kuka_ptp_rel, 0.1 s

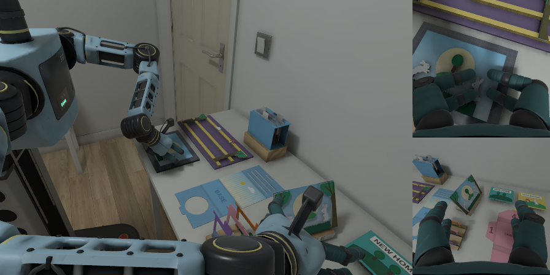R joints 79 84 -79 71 139 -52 27, 580 -504 223, 73 45 -51, 52 -85 0, 112, tips 19 -66 131, 19 66 131, -19 66 131, -19 -66 131. L joints 82 4 -113 104 -129 99 51, 411 24 7, 50 34 -79, 56 -83 0, 15, tips 19 16 109, 19 -16 109, -19 -15 107, -19 16 109. Torso joints 669. Base. Camera 363 -705 565, 19 81 -56, 98 -21 3

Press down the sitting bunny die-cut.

L: PTP_REL {A1 0.23, A2 -0.02, A3 0.29, A4 0.21, A5 0.27, A6 0.28, A7 -0.04}
L: GRIP(15.3)
